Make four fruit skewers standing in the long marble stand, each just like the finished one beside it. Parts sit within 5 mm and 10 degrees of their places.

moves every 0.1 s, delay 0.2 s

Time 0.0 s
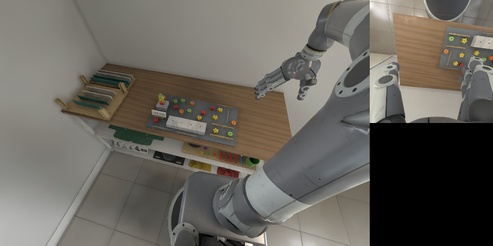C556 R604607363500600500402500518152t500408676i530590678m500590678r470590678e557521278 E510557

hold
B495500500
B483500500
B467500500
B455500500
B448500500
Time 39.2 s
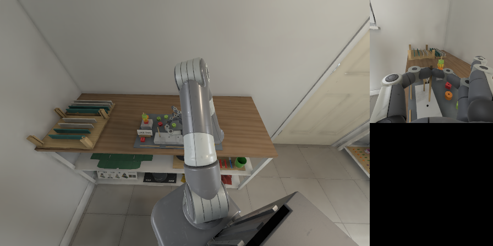C548 R474650385405499532532500595000t500488658i530606672m500510660r470606672e506557355 E467549

hold
R501506499
R501511498
R501511499
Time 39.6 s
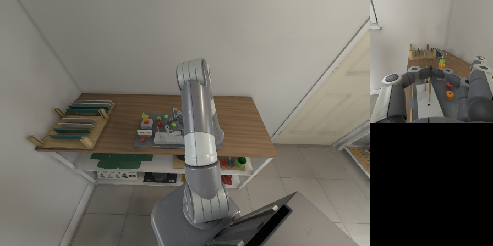C548 R474651384405500531531500595000t500488658i530606672m500510660r470606672e507558356 E467549

R500508500
R500507500
R500507500
hold
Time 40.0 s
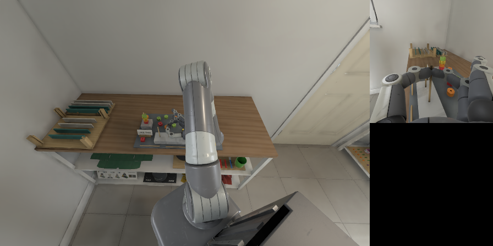C548 R474655384405500531531500595000t500488658i530606672m500510660r470606672e508562359 E467549

hold
hold
R500507500
R500513500
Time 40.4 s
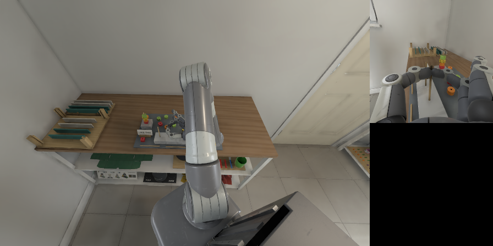C548 R474656384405500531531500595000t500488658i530606672m500510660r470606672e509563359 E467549

R500513500
R500510500
Re505504503
hold
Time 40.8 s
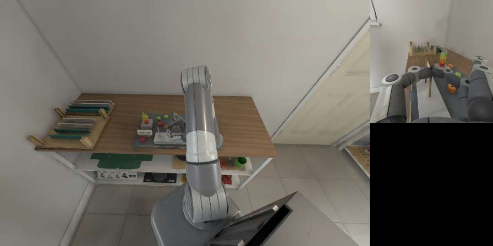C548 R474661384405500531531500595000t500488658i530606672m500510660r470606672e510566362 E467549

R500500499
hold
R500500500
hold
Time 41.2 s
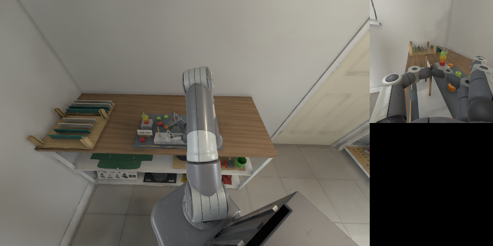C548 R474662384405500531531500595000t500488658i530606672m500510660r470606672e511567363 E467549

Rt500501499i500503498m500498499r500503498
Rt500501500i500501500m500499500r500501500
Rt500498500m500502500
Rt500497500m500503500
Rt500495500i500499500m500505500r500499500
Rt500488501i500509494m500512500r500509494
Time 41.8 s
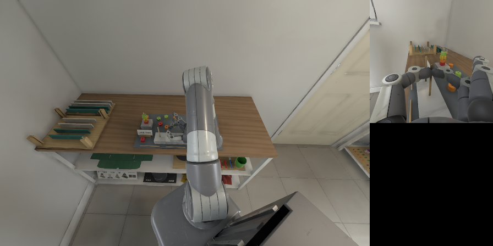C548 R474662384405500531531500595000t500488658i530606672m500510660r470606672e511567362 E467549

Rt500481500i500514490m500516500r500514490
Rt500480505i500514490m500525508r500514490
Rt500479513m500527518
Rt500475516i500505495m500524515r500506495
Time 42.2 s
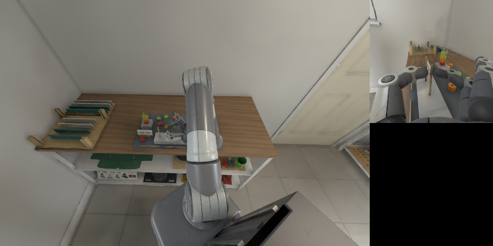C548 R474662384405500531531500595025t500475658i530615665m500523660r470615665e511567362 E467549

R502499499t500471513i500505495m500522509r500505495
R509495497t500466507m500528503
R515492495499500497500t500468503i500505496m500526502r500503497
R514492494497502491500t500469500m500527501r500503497
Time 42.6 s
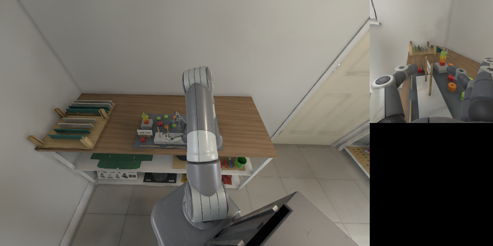C548 R474662384405500531531500595077t500450673i530619662m500550677r470622660e511567362 E467549

R507494496496504487500t500479499m500522499r500503497
R503497501496506484500i500504496r500503497
R502498507495506483500t500495500r500503497
R502498511494506484500r500503497e459477468
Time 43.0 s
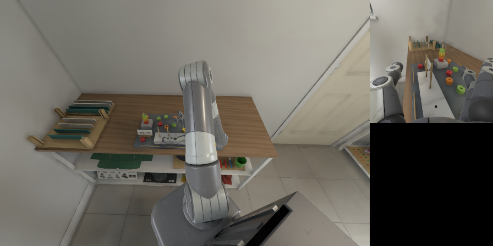C548 R480659382407512534534500594148t500413676i530622659m500584679r470620661e506559357 E467549

R502498513494506484500t500498500i500504496r500503497e472473464
R503498515494506483500r500503497e474475462
R503498516494507483500r500503497e467481461
R502499516493507483500
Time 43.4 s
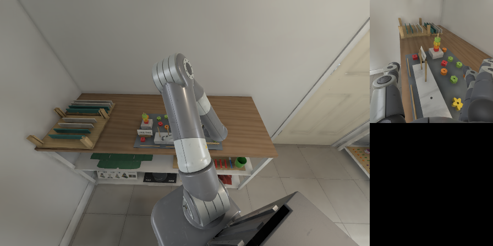C548 R481659386416537539542499591152t500408676i530621660m500591678r470617663e490549344 E467549

R501499513493507484500r500505496
R501498507493507484500r500506495e480483458
R500498500492507484500e496476453
R501499496492507484500r500505496e496480454
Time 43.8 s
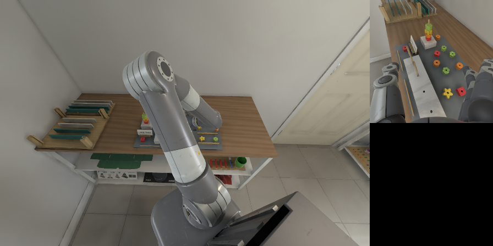C548 R483659393434562541551497586152t500407676i530621660m500591678r470617664e474541324 E467549

R500500495491507484500r500505496
R499500495491506484500r500505496
R499499494491506484500r500503497
R499499491490507485500
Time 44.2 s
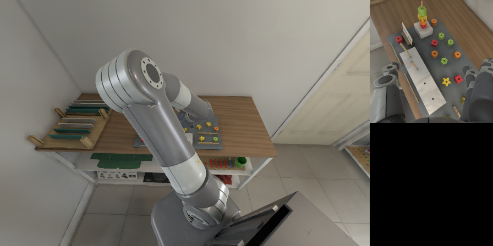C548 R483658391454580538559496581152t500407676i530621660m500591678r470622660e469536306 E467549

R498500489490507485500
R498501487490507485500
R499500485489507486500e460528479
R500500482489508487500e464529482
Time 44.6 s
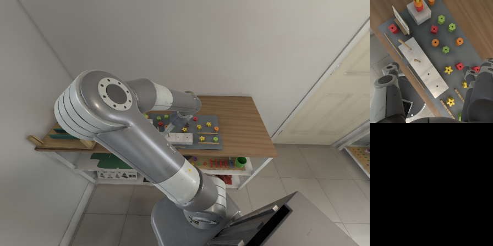C548 R484658387477593529566494575152t500407676i530621660m500591678r470624657e454542294 E467549

R500501482489509487500
R500502481489511488500
R501502482491513490500
R503502483494515493500
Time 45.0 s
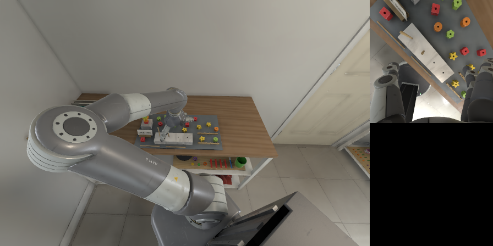C548 R484658380496598517573492567152t500407676i530621660m500591678r470624657e443552289 E467549

R504503484496516495500
R503507488499517496500
R502510492500517497500
R501512494500517497500
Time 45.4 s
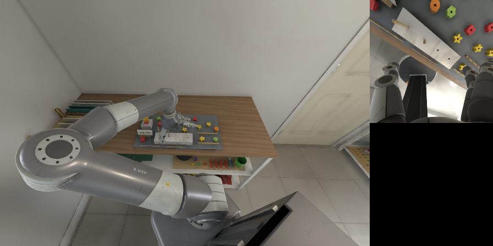C548 R485660372511599506587488547152t500407676i530621660m500591678r470624657e433565283 E467549

R501513497501518498500
R500514499501518498500
R500514499500517497500
R500514500500516497500
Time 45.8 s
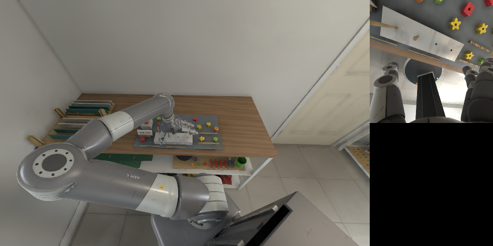C548 R486664370515599504595484525152t500407676i530621660m500591678r470624657e428573283 E467549

R500512500500513498500e491523505
R500509500500510499500
R500506500500507499500
hold
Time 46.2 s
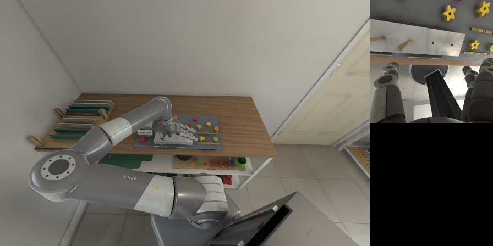C548 R486671369520598500598480500152t500407676i530621660m500591678r470624657e423586286 E467549

hold
R501508500
R501516500
R500519500
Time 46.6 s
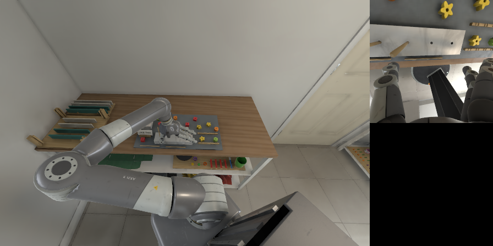C548 R486672369521598499598479495152t500407676i530621660m500591678r470624657e422588286 E467549

R501517500
R504514500
R507509500
R512504499
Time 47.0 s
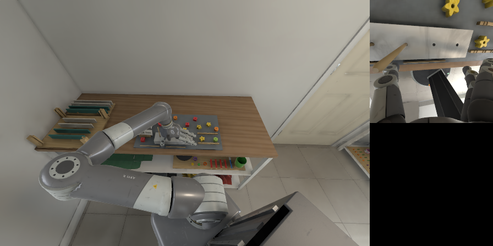C548 R486679369521598499598479496152t500407676i530621660m500591678r470624657e422591288 E467549

R517500499
R519500500
R519500500
R519500500
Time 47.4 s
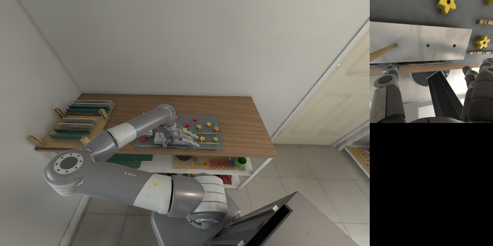C548 R491681369521598499598479496152t500407676i530621660m500591678r470624657e422591291 E467549

R520499500
R519500500
R518500499e502500511
R516500499e502502511
